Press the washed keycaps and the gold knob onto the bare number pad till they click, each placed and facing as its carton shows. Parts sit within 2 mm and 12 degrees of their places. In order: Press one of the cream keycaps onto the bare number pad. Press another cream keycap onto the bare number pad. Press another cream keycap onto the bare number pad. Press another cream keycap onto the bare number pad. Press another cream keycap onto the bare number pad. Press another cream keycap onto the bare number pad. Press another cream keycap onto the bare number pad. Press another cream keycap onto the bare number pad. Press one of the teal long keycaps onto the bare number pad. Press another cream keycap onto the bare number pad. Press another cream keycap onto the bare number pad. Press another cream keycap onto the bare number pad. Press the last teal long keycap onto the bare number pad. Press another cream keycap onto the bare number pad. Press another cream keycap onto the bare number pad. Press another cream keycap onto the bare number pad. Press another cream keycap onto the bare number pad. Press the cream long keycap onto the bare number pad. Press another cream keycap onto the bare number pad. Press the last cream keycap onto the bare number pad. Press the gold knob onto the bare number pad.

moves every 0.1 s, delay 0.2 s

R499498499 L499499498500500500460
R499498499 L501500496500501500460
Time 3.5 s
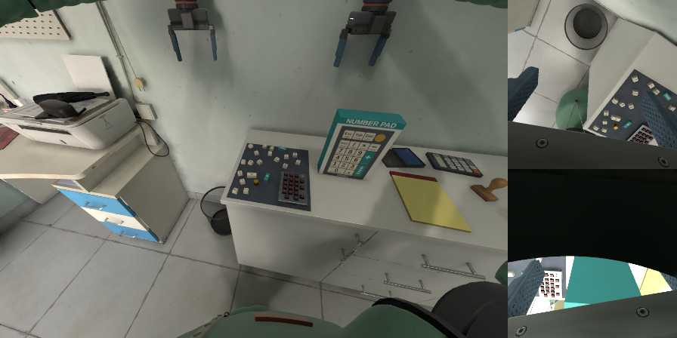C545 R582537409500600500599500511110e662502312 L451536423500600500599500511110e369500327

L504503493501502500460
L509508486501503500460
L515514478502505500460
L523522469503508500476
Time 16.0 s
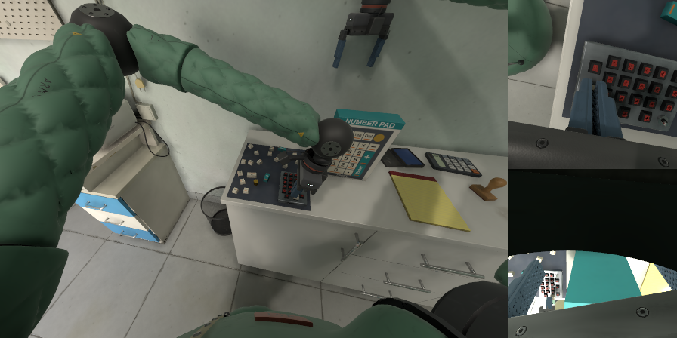C544 R582538410500600500599500511110e661503314 L531607331480598504520500598004e426513354

L493488500e491495498
L485487501500501499500e484492496
L472491503500503499500e471496495
L459495507500505500500
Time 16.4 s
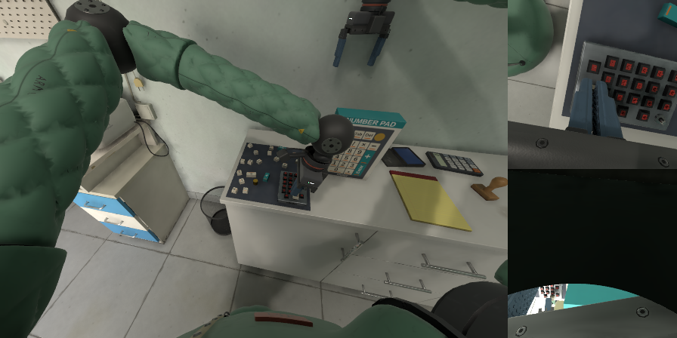C545 R582538409500600500599500511110e660502312 L530604330479598504520501598010e424511352

L448498510500506500500
L444499512500506500500
L441499512500507500500e439503482
L442499511500507500500
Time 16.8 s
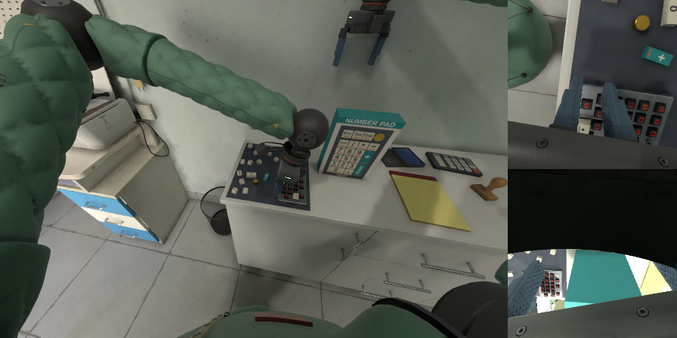C545 R581537409500600500599500511110e660502313 L515603333480598505526500597022e408510349

L445502510501506500500
L452507509500505501500
L466510506500504501500
L480511503
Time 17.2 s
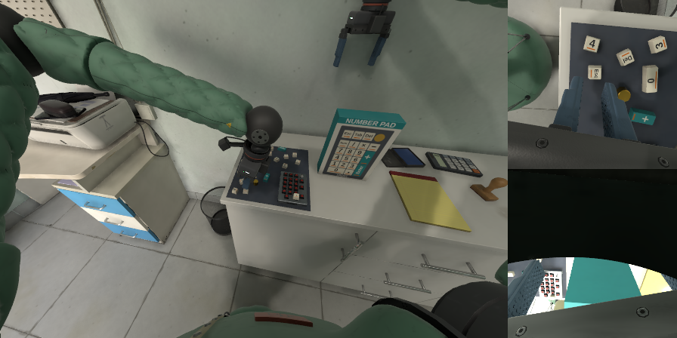C545 R582537409500600500599500511110e661502312 L492603338481598507534500594022e383511341

L490507501
hold
hold
L500499499500501500500
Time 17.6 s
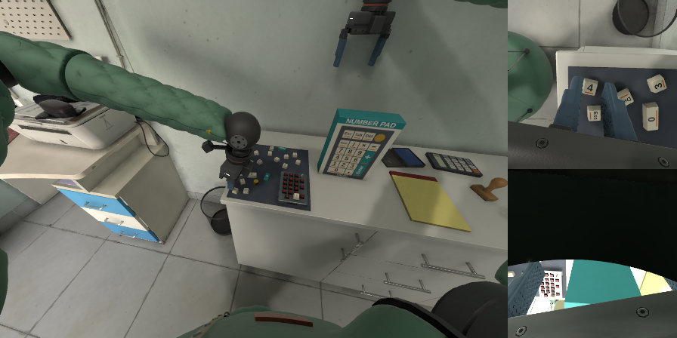C545 R582537409500600500599500511110e661502312 L482607340481598507538500593022e373515337

hold
hold
L499506499e502504503
L499512499
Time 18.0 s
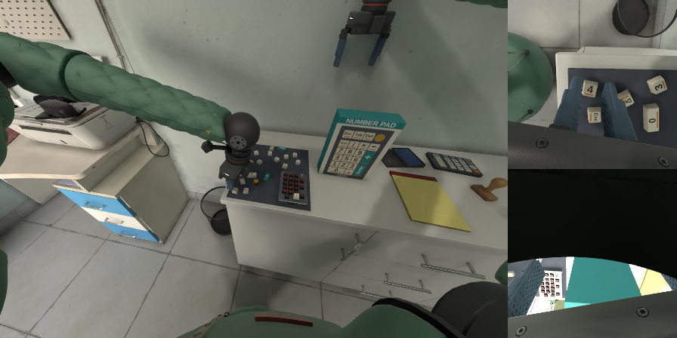C545 R582537409500600500599500511110e661502312 L482608340481598508539501592022e373515337

L499512499
L499507499
L499503499
L500501499501500500489
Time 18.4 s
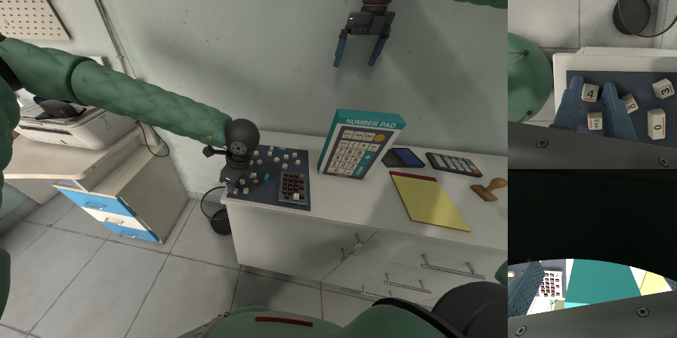C545 R582537409500600500599500511110e661502312 L482612340481598507539501592022e374517338

L500499499
hold
hold
L499498499
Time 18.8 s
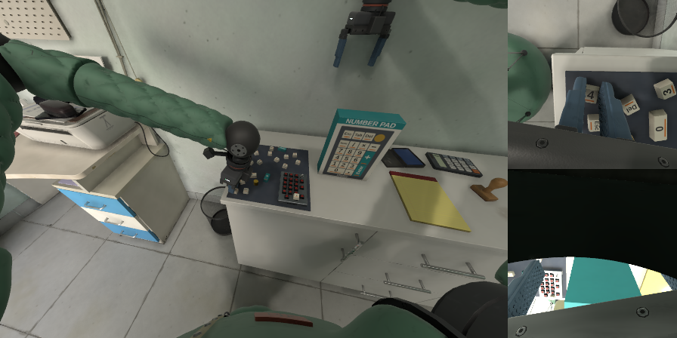C545 R582537409500600500599500511110e661502312 L482613340480598508539500592015e374517338

L499493499500500500495
L500486499
L504477500500505500500
L511473500500511499500
L523479501500521500500e518491507
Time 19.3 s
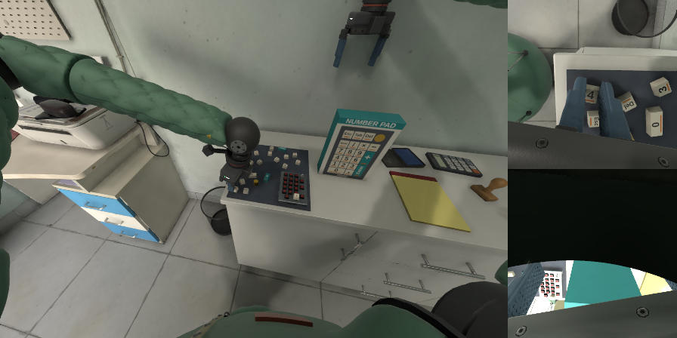C545 R582537409500600500599500511110e661502312 L483608340481598509541500591015e374514337

L534488502500531500500e529495513
L546495503500540500500e537501519
L550498503500545499500e537507519
L552499502500547499500e537511519
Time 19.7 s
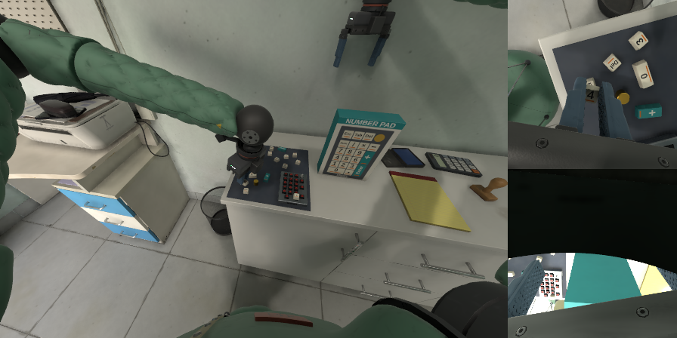C545 R582537409500600500599500511110e661502312 L493602341484598514568500573015e380511339

L552499502500547499500e536511517
L549499501500544500500e534510515
L542500501500538500500
L530501500500528499500
